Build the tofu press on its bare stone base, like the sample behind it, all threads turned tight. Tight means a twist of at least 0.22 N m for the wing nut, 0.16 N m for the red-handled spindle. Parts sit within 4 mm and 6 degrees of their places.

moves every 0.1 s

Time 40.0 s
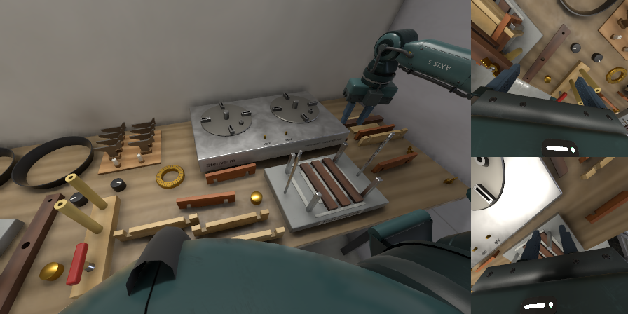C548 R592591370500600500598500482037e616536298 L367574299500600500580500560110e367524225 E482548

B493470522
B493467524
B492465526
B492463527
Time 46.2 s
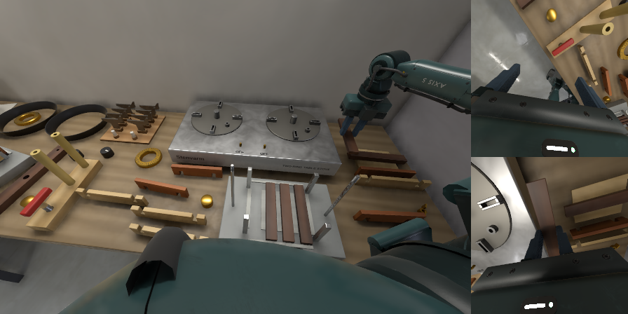C548 R591599367500600500598500482027e619539296 L366574299500600500580501560110e368524224 E482548

R465473475500499500500
R458486470500499500500e504495494
R454495468e501496498 Le501497500
R453499468499499501500e499497502
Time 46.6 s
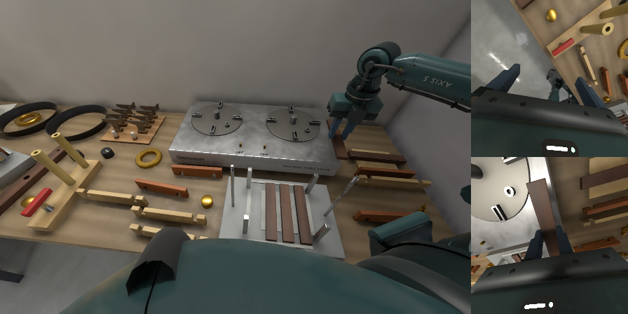C548 R574593354500600501599500483027e620537294 L366574299500600499580501560110e369523224 E482548

R453500467499499501500 Le500503499
R453500467
R454500467500499500500
R454500468
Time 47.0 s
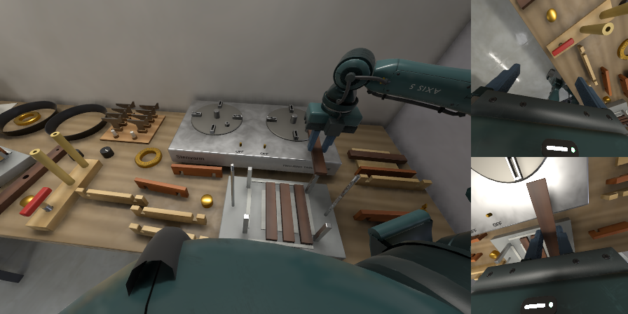C548 R554593340500600501599500485027e618537297 L366574299500600500580501560110e369523224 E482548

R453500468499499501500
R454500468499498501500
R454499468e477495527
R454500467e471494530
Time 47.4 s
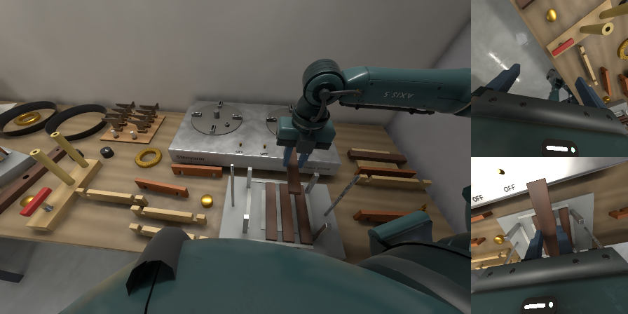C548 R535593326500600500599500486027e610536307 L366574299500600500580501560110e368524224 E482548

R454503468500499500500e466495532
R456509469e459499532
R463523474e462506527
R472536480499499501500
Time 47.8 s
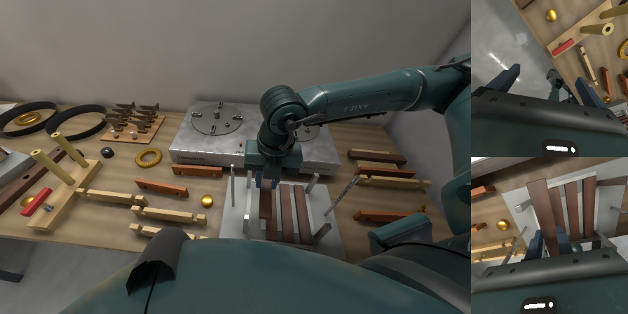C548 R517600314500600500599500488027e594536321 L367574299500600500580501560110e369523224 E482548

R483542488
R493541495
R499531499
R500520500
